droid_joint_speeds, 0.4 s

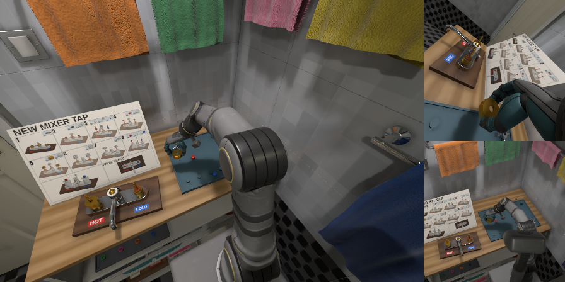R joints 9 11 1 105 42 55 -88, 479 45 124, 0 0 -100, 53 85 0, 33, tips 13 15 105, 20 61 105, 6 61 105. Torso joints 467. Base. Camera 13 122 624, 65 -32 -69, -45 -90 0

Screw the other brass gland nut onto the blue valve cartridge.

[-0.23, 0.19, 0.28, -0.48, -0.22, 0.65, -0.35, 0.77, 0.000, 0.000, 0.000, 0.000, 0.000, 0.000, 0.000, 0.000, 0.000, 0.000, 0.000, 0.000, 0.000]
